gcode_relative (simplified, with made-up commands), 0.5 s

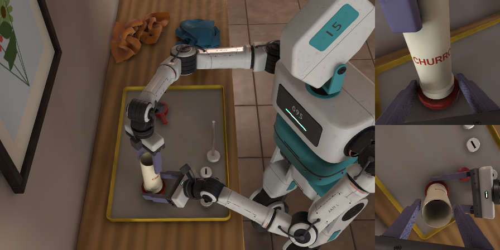R 564 -191 166, 0 0 -100, -30 95 1, 70. L 564 -192 27, 49 -71 -50, -82 -57 0, 85. Base. Camera 825 652 1410, -28 -57 -77, -88 48 -4

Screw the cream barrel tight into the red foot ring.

T1 G91 G1 X-0.5 Y0.0 Z0.1 A0.1 B-0.5 C8.1 S26.3
T2 G91 G1 X0.0 Y0.0 Z0.0 A0.0 B0.0 C0.0 S74.5
